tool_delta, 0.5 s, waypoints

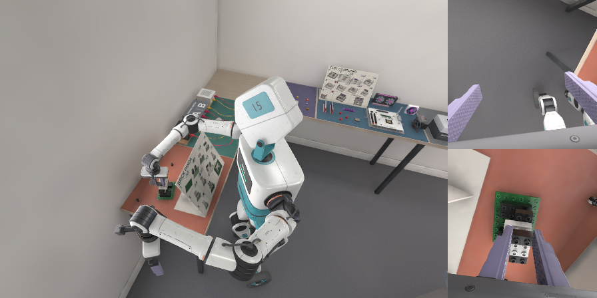R -321 1109 763, -1 98 17, -100 0 -1, 30. L -202 881 309, 0 100 0, -21 0 98, 128. Base. Camera 2029, 3 73 69, 100 -4 0

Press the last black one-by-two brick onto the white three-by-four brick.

R500500513500500500490 L500500500 B500500500
